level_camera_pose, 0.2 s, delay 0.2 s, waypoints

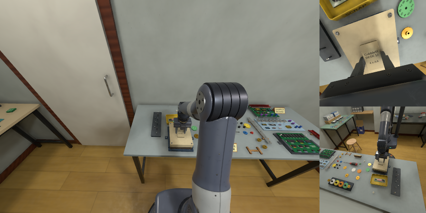R 147 620 465, 1 100 1, 100 -1 -3, 47. Base. Camera 1504, 0 64 77, 100 0 0
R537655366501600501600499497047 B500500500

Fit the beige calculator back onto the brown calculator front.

R537659366500600501600500496038
